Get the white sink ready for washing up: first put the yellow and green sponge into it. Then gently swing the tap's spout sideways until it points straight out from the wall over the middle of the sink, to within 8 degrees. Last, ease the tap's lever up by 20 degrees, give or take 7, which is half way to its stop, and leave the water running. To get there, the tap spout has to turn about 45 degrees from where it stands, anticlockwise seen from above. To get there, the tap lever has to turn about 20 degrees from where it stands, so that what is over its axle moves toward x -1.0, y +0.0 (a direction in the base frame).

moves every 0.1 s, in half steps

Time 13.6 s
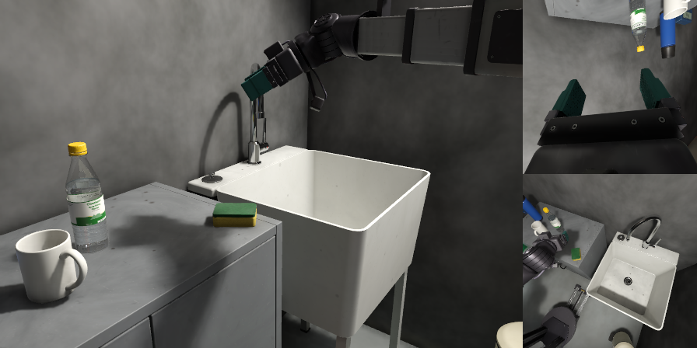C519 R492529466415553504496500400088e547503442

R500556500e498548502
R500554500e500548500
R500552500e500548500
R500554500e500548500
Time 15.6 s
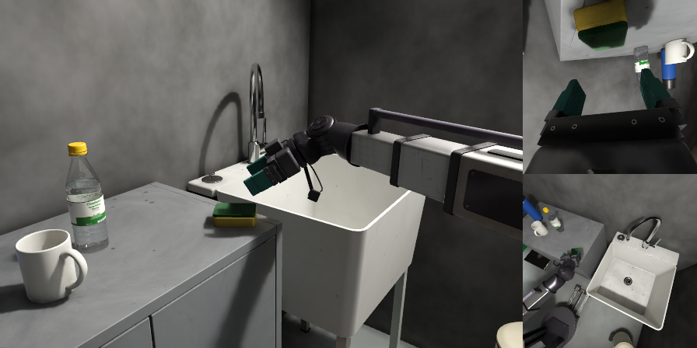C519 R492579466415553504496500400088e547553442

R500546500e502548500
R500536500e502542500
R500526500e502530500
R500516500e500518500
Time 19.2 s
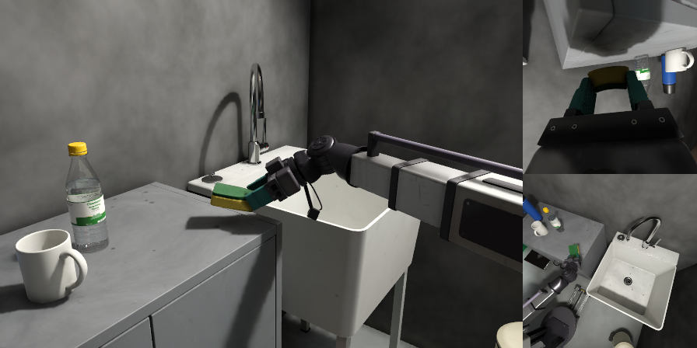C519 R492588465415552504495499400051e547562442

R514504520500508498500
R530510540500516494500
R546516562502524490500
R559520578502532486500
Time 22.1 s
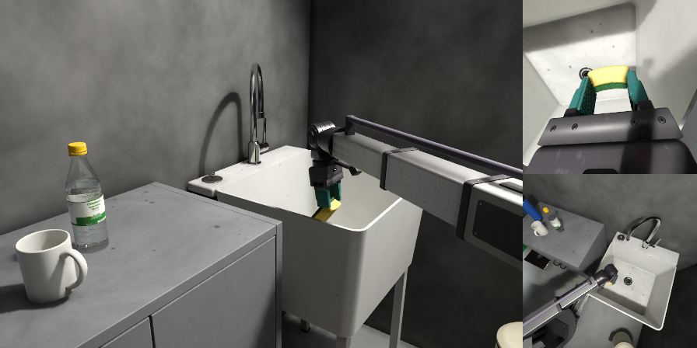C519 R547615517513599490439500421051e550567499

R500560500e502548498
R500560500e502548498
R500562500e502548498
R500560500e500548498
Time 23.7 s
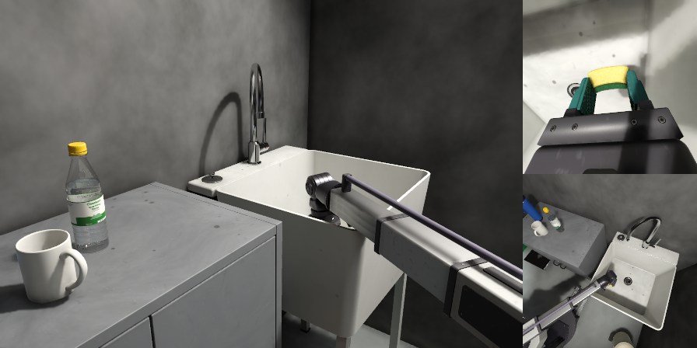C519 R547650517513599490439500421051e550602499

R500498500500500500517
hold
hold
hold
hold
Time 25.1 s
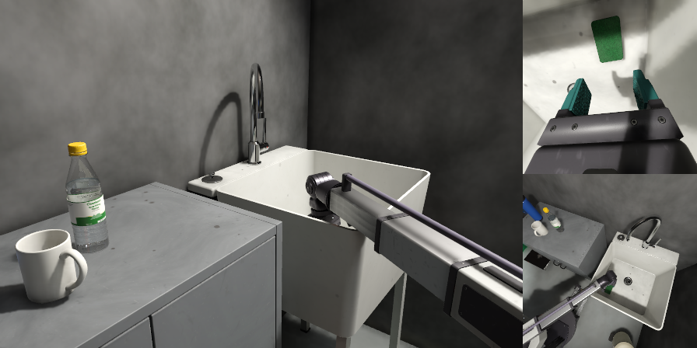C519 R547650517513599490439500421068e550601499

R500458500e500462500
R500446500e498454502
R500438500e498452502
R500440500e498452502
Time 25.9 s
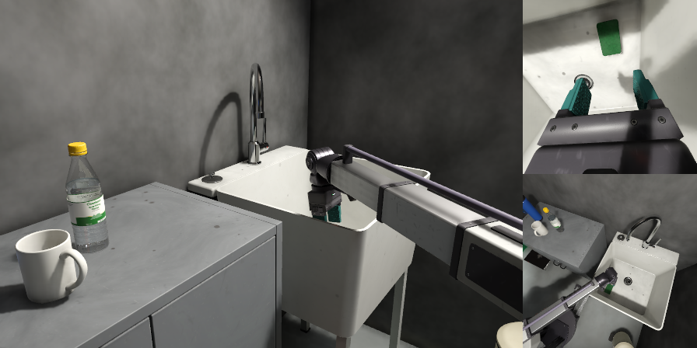C519 R547631517513599489439500421068e549582499

R500446500e500452498
R500458500e502458498
hold
hold
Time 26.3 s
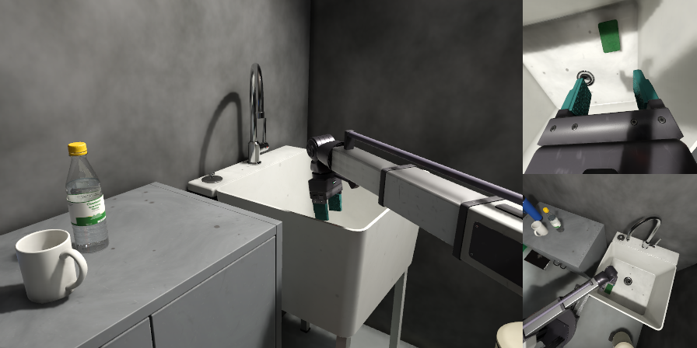C519 R547622517513599490439500421068e550574499

hold
hold
hold
R498502502506500508488
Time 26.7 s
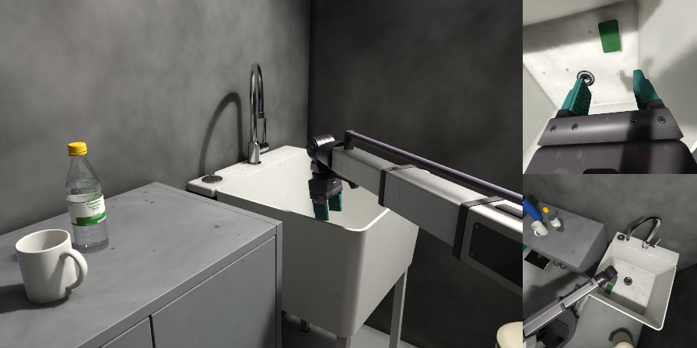C519 R547623517512599490439500421068e550575499

R494504506512500518500
R492504508518500528500
R490500510522500534500
R486494512528500542500
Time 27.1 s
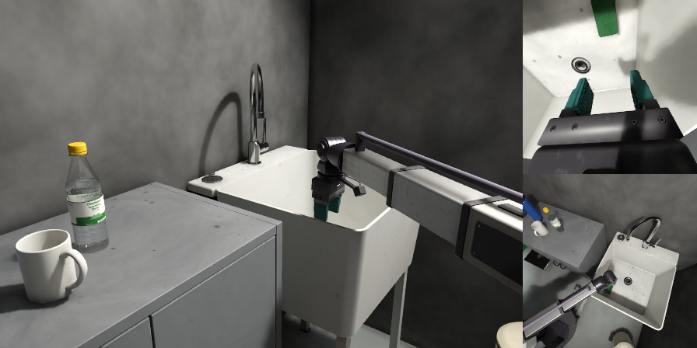C519 R545623519493600503439498421056e556575495

R482484514530500548500
R480474516532500552500
R482462516534502552500
R482452514534502552500
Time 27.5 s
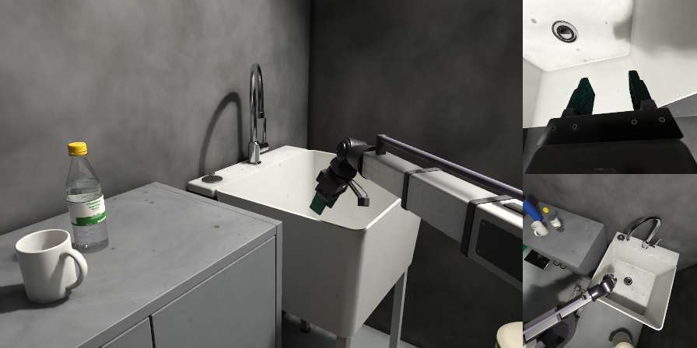C519 R541618522460588524440495420056e566575487

R488442512534502552500
R494434510534504552500
R502426506534504552500
R512418500536504552500
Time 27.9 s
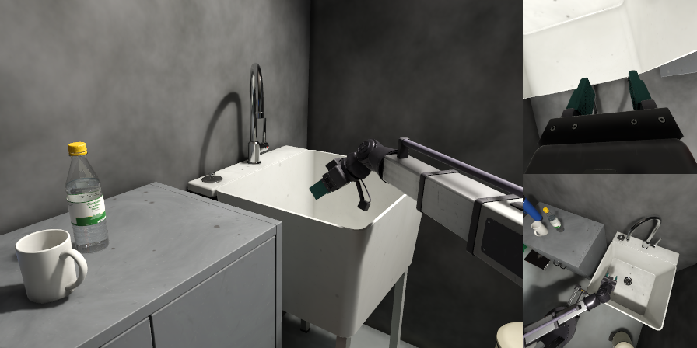C519 R540605524434562543441493420056e577575479

R522410494538504552500
R532404484538506550500
R540400474538506550500
R552396466540506550500
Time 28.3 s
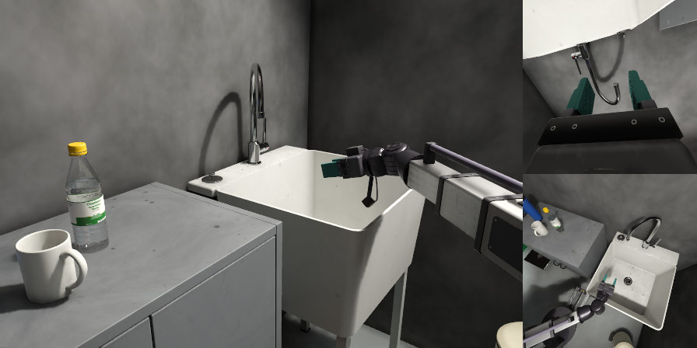C519 R547587520421524557440493420056e588575469

R562394460540506548500
R568396453540504546500
R572400449540504544500
R570408449536504540500
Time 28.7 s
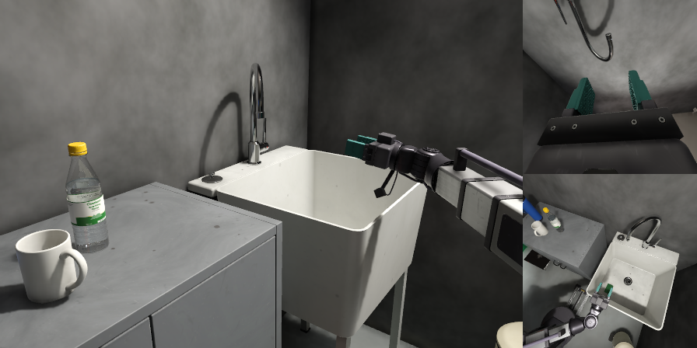C519 R561567511422485561439496421056e599575457

R566420453532504536500
R558434458528504530500
R550444464524502524500
R540456470520500520500
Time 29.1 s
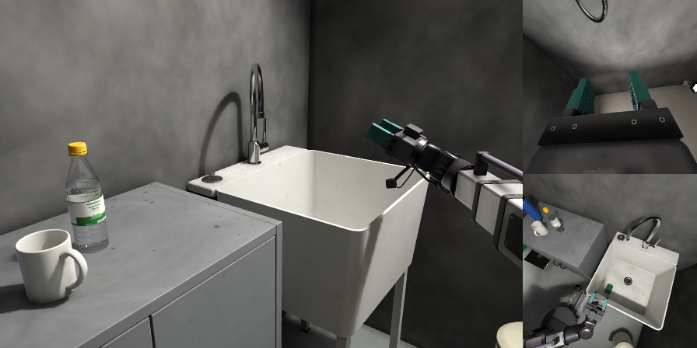C519 R570557503427463558438499422056e607575450

R532464478516500516500
R518478486510500510500
hold
hold
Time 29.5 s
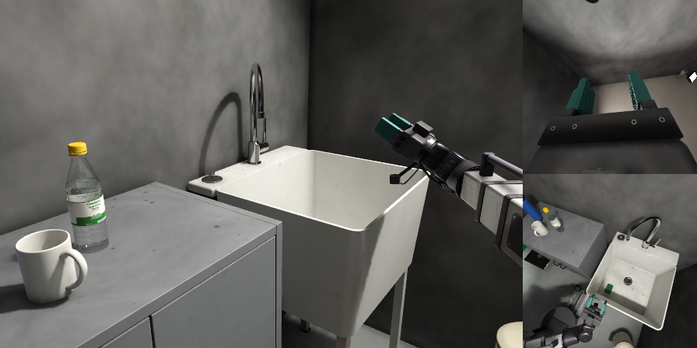C519 R575552500430454555438500421056e609575448

hold
hold
B506500500
B516500500
B529500500
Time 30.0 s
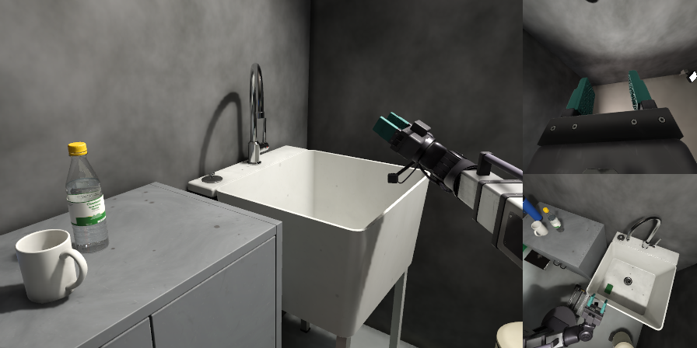C519 R573552502431453555438500421056e606575450

B539500500
B548500500
B555500501
B560500501
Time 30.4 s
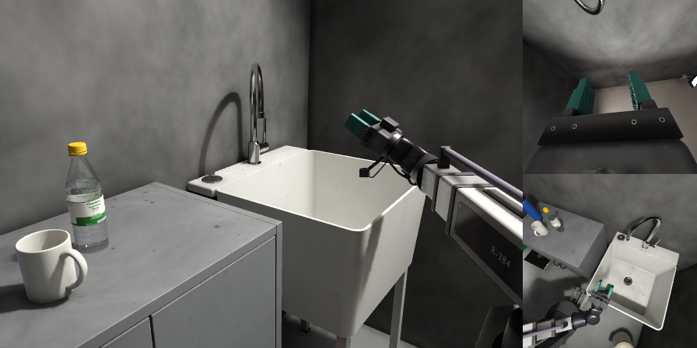C519 R556552514430453555438500421056e590575463

B563500500
B564500500
B564500500
B561500500
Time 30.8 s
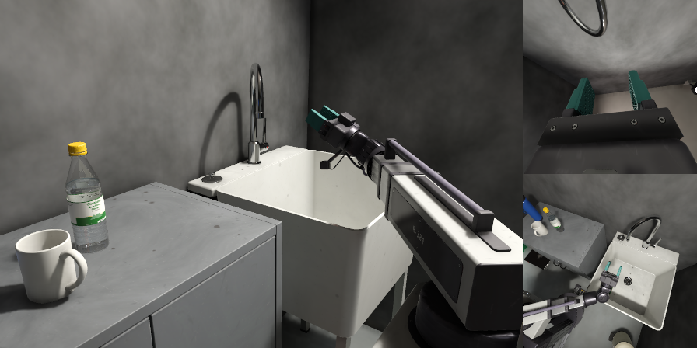C519 R533552532430454555438500421056e568575480

B554499500
B548499501
R502500500 B539501501
B529500500
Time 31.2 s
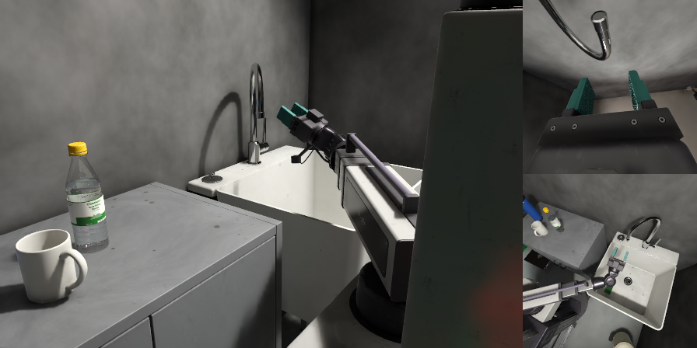C519 R516552546430454555438500421056e551575494

B518499500
hold
hold
hold
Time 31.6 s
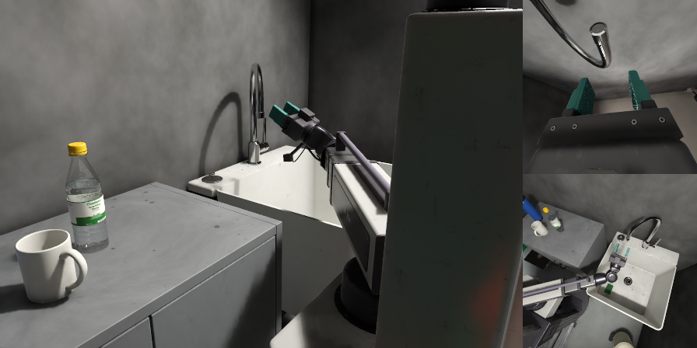C519 R513552548430453555438500421056e547575497

hold
hold
hold
R486500512
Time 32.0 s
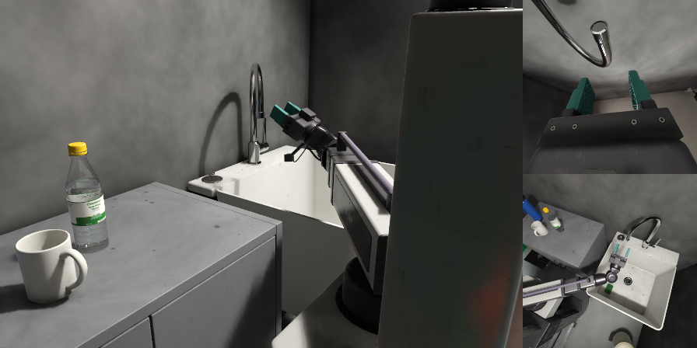C519 R513552548430453555438500421056e547575496

R472500524
R458500534
R450500540
R448500542
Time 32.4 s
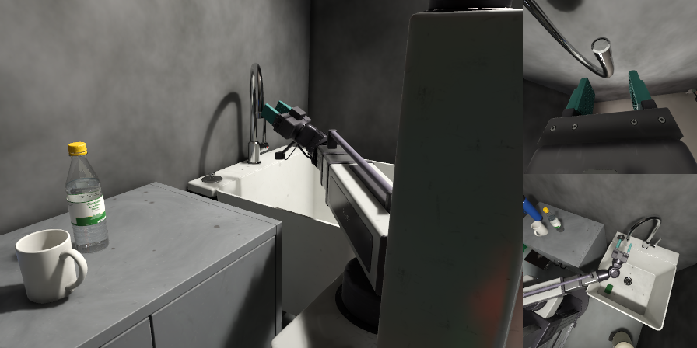C519 R505552554430453554438500421056e541575503

R452502540
R460500532
R466500526500502500465
R474500520
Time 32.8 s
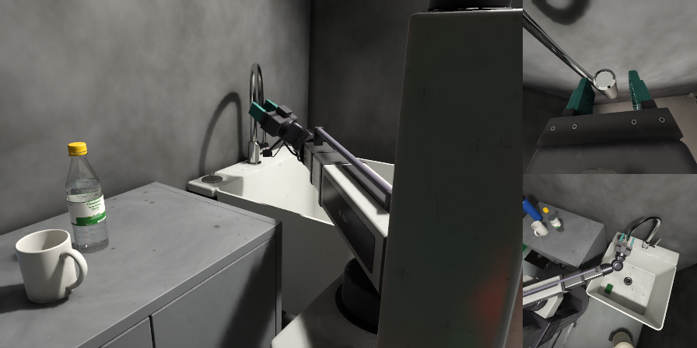C519 R498552561430453555438500421056e534575510

R480502514
R490502508
hold
hold
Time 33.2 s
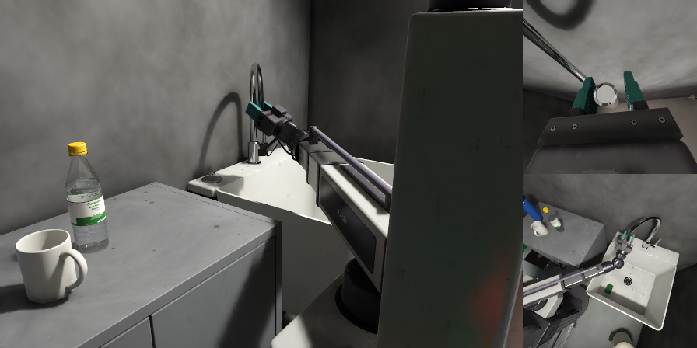C519 R494552563431454555438500422038e532575512

hold
hold
hold
hold
R508500498500496500500
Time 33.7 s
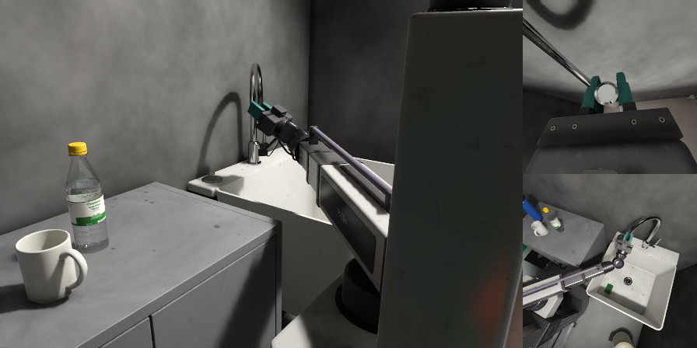C519 R494552564430454555438500422023e532575512

R516500498500494500500
R526500500500492500500
R532500502500492500500
R538500506500490500500
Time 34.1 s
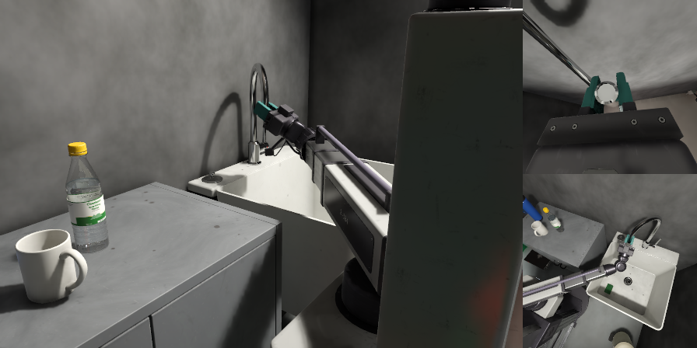C519 R500552564427454551443500418023e536575514

R542500508500488500500
R542498512500488502500
R542498514500488502500
R542498518500488500500
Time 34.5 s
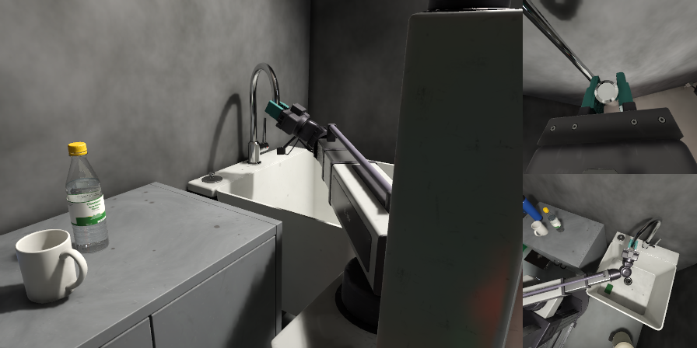C519 R508552566423453544450500413023e545575519

R542500520500488500500
R540500522500490500500
R536500522500490500500
R536500526500488500500
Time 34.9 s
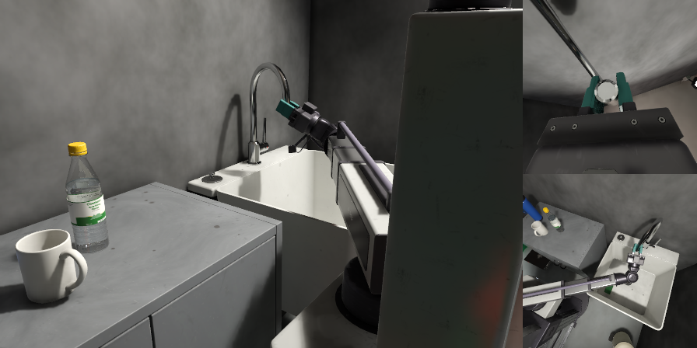C519 R516552570420454537458500409023e553575526

R534500528500488500500
R532500528500490500500
R528500528500490500500
R524500526500490500500
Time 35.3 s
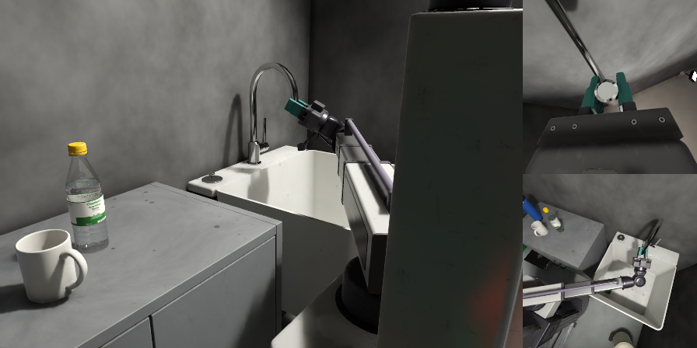C519 R522552575417454531465500406023e560575534

R522500524500492500500
R516500520500494500500
R512500518500496500523
R508500514500496500500
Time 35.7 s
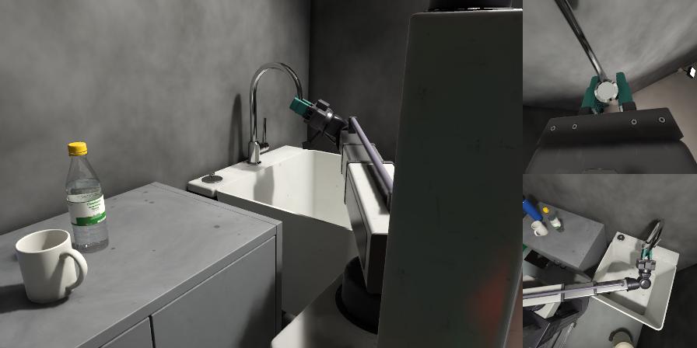C519 R526552579416454527470500405023e564575540

R506500510
R504500506
hold
hold
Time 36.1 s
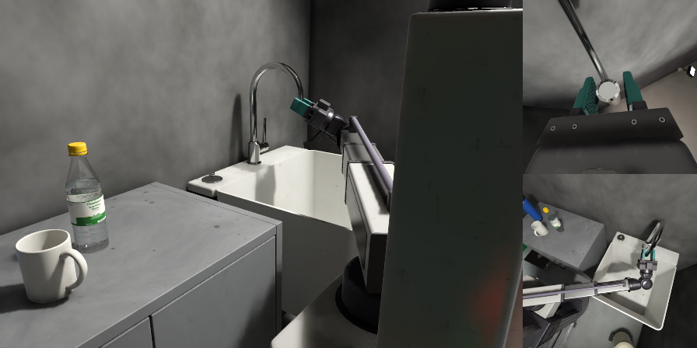C519 R526552580415454526470500405045e565575542

hold
hold
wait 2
R518500496500498500500
R538502490500498498500
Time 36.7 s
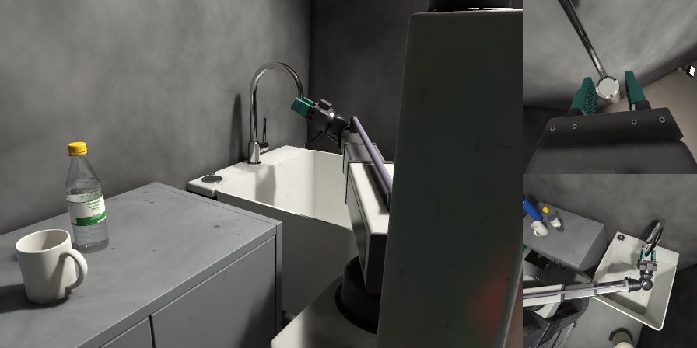C519 R529552580415454526471500404046e566575542

R560510490498496494500
R566520497498494486500
R550536520496490478500
R524548544494488472500
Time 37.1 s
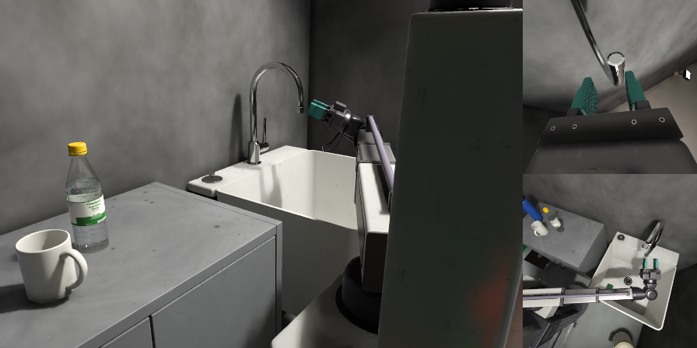C519 R540557581409464522476501403046e578575544

R493550568490492470500
R467548584490496472500
R449542588490502476500
R441536588492506480500
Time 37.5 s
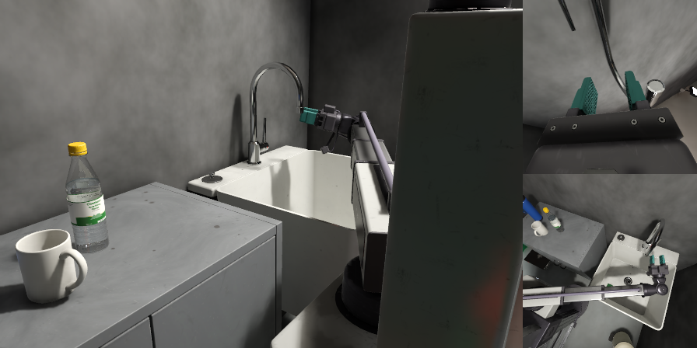C519 R533566597404482522478499403046e577575560

R433532583492508482500
R427530579490508484484
R423528569490508486500
R422524561492508486500
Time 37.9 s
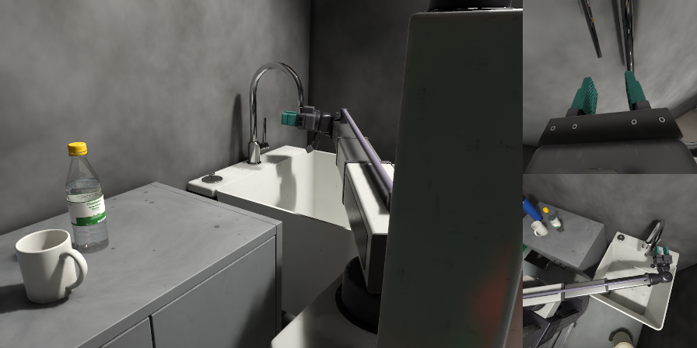C519 R520571611404492527473495404046e565575573

R424518549496506490500
R428512537496504494500
R438508526498502496500
R448504518
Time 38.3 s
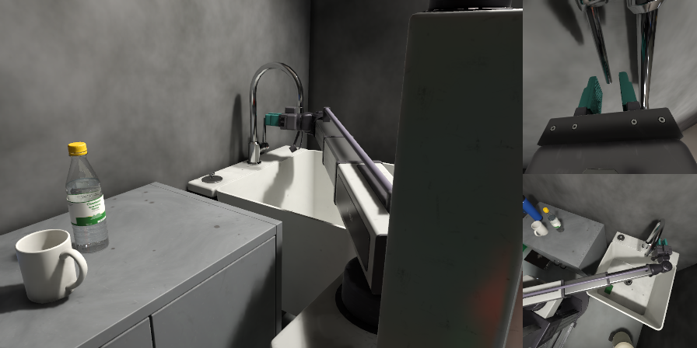C519 R504574620404498529471495405030e552575580

R464502514
R474502508
R486500504
hold
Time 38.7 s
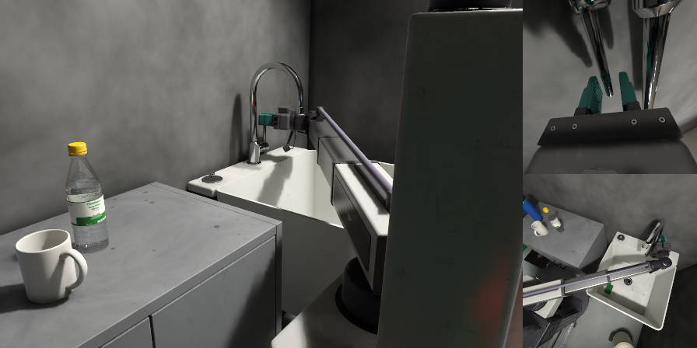C519 R500574621404499530471495405030e547575582

hold
R500500500500500500479
hold
hold
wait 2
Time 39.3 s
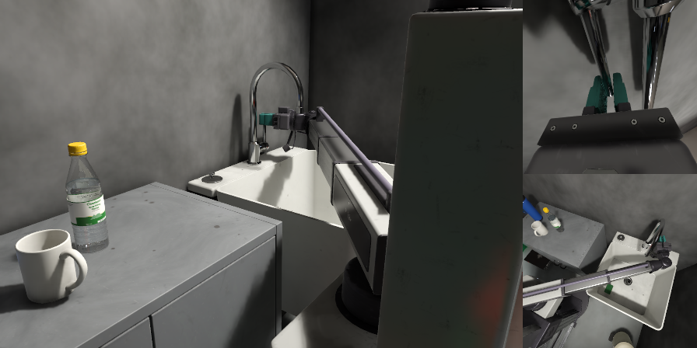C519 R500574621404499530471495405014e547575582

hold
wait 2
R504502498502500498500
R508502494504502498500
R512502490506502496500
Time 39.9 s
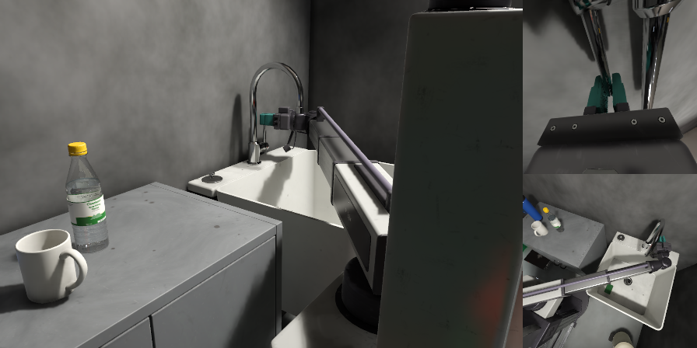C519 R500574621405499530470495405011e547575581

R514504488508500496500
R516504488508498496500
R516504488508498496500
R516506488508500494500
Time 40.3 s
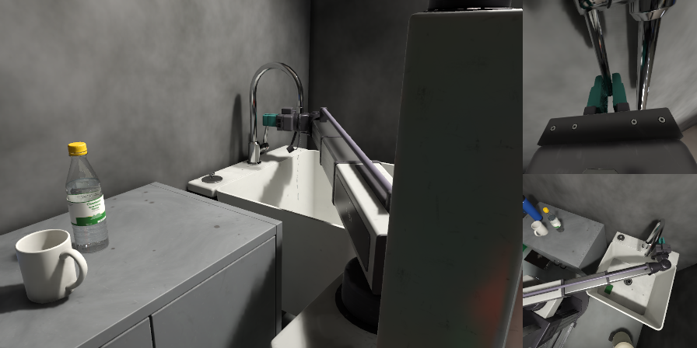C519 R503574619405499530470501405012e549575579

R516506488508500494500
R514506488508500494500
R514506490508500494500
R512506490508500494500
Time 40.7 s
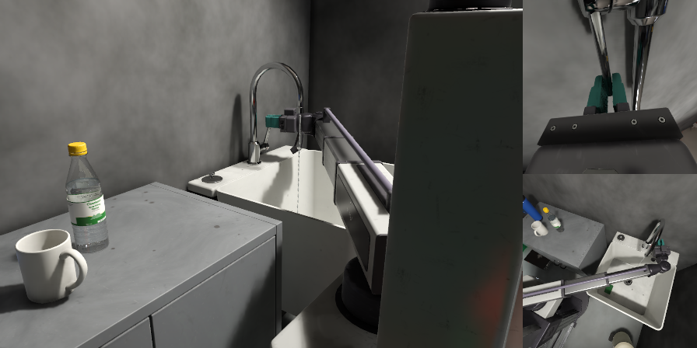C519 R505575617405501530470505405012e551575577

R510506492506500494500
R508506494506500494500
R506506494504500496522
R506504496
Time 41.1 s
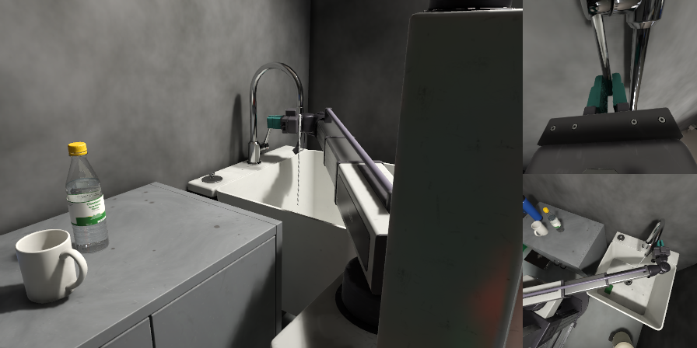C519 R507576616405502530470508405012e553575576

R504504498502500498500
hold
hold
hold
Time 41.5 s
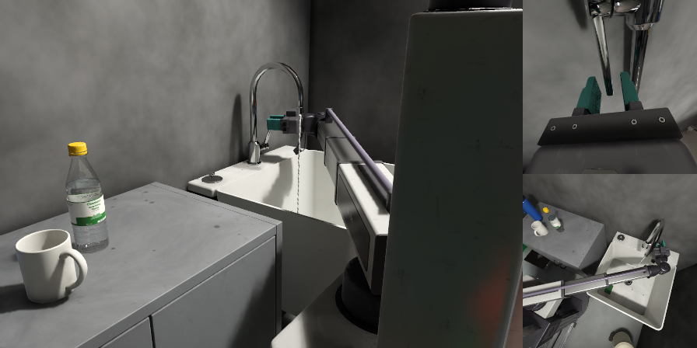C519 R507576616405503530470509405034e553575576

hold
hold
hold
hold
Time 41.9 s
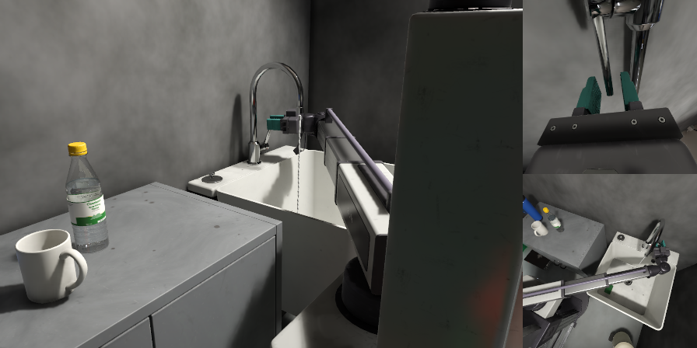C519 R507576616405503530470509405034e553575576

hold
R514500496500500500516
R530500492
R548500488
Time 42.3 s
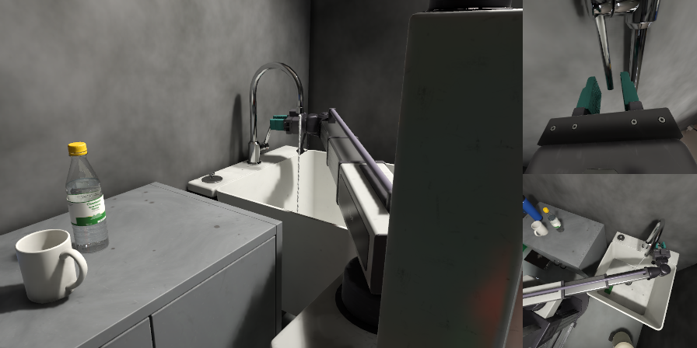C519 R510576615405503530470509405034e556575575

R558500488
R570500491
R576500495
R570500501
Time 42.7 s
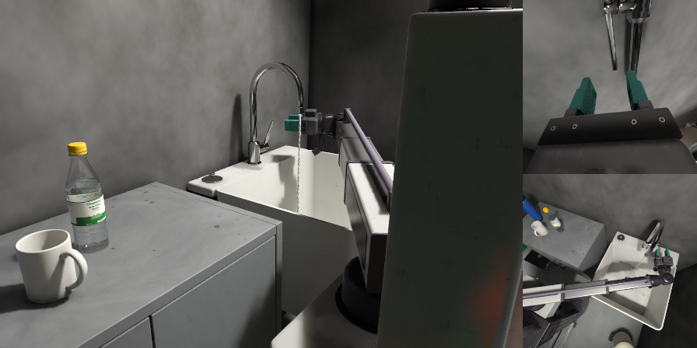C519 R523576613405503530470509405050e567575573

R558500506
R546500510
R536500510
R520500508
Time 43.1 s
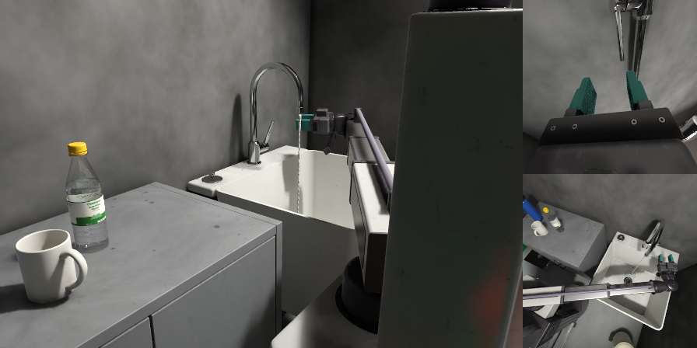C519 R533576615405503530470509405050e576575575

R508500504
hold
hold
hold
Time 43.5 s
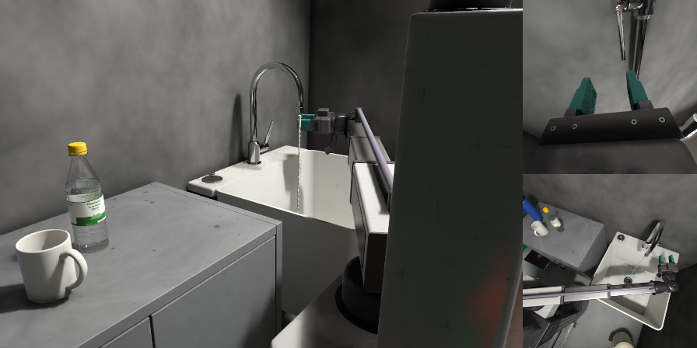C519 R534576615405503530470509405050e577575576

hold
hold
hold
hold
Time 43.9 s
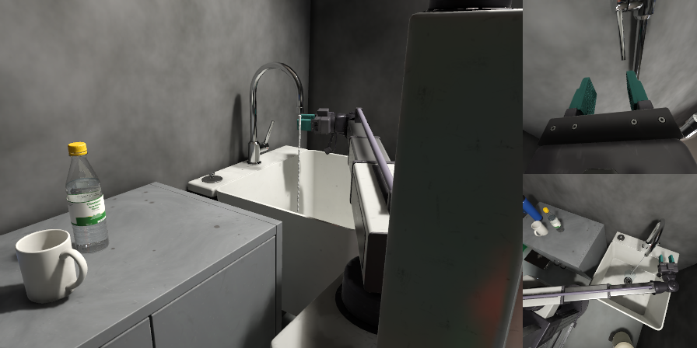C519 R534576615405503530470509405050e577575576

hold
hold
hold
hold
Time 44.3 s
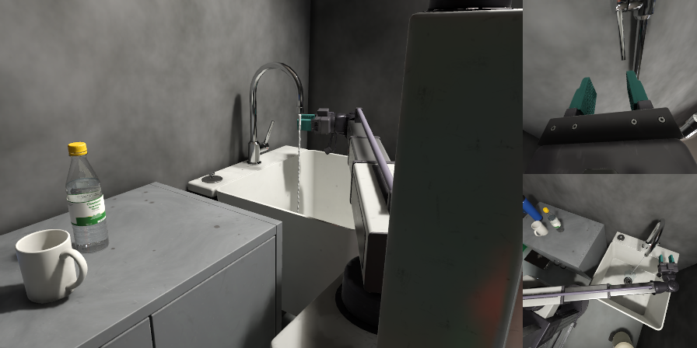C519 R534576615405503530470509405050e577575576

hold
hold
hold
hold
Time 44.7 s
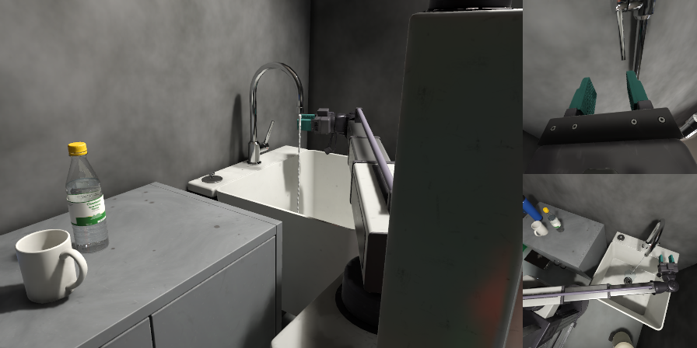C519 R534576615405503530470509405050e577575576

hold
hold
hold
hold
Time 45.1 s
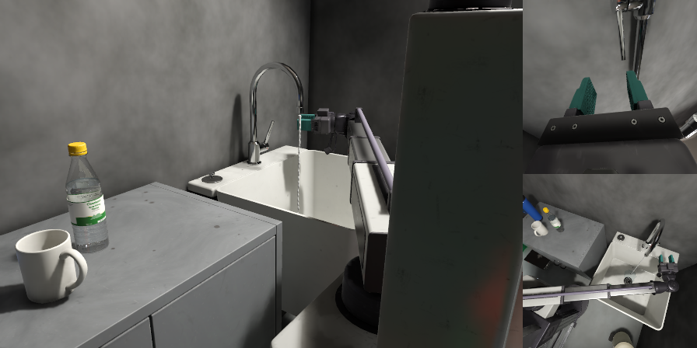C519 R534576615405503530470509405050e577575576

hold
hold
